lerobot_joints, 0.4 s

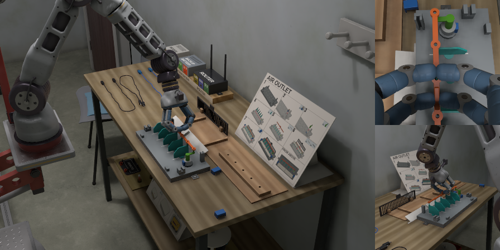R joints 21 25 117 -51 38 -159, 755 -295 90, -1 -51 -86, -100 0 1, 0, tips 19 -8 130, 18 6 130, -18 8 131, -18 -10 131. Torso joints 323. Base. Camera 175 -1574 980, 37 77 -52, 90 -44 -1
{"j1.pos": 20.6, "j2.pos": 25.5, "j3.pos": 117.0, "j4.pos": -50.7, "j5.pos": 38.0, "j6.pos": -159.4, "grip.pos": 0, "thumb_x.pos": 18.8, "thumb_y.pos": -7.5, "thumb_z.pos": 129.9, "index_x.pos": 18.4, "index_y.pos": 5.7, "index_z.pos": 129.9, "middle_x.pos": -18.4, "middle_y.pos": 7.9, "middle_z.pos": 131.0, "ring_x.pos": -18.4, "ring_y.pos": -9.8, "ring_z.pos": 130.8, "t1.pos": 322.7, "forward.pos": 0.0, "left.pos": 0.0, "turn_left.pos": 0.0}

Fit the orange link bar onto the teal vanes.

{"j1.pos": 20.6, "j2.pos": 26.4, "j3.pos": 117.3, "j4.pos": -51.8, "j5.pos": 37.1, "j6.pos": -157.9, "grip.pos": 0, "thumb_x.pos": 18.8, "thumb_y.pos": -5.7, "thumb_z.pos": 129.2, "index_x.pos": 18.4, "index_y.pos": 4.3, "index_z.pos": 129.0, "middle_x.pos": -18.4, "middle_y.pos": 3.3, "middle_z.pos": 128.7, "ring_x.pos": -18.4, "ring_y.pos": -5.1, "ring_z.pos": 128.5, "t1.pos": 322.7, "forward.pos": 0.0, "left.pos": -0.1, "turn_left.pos": 0.0}
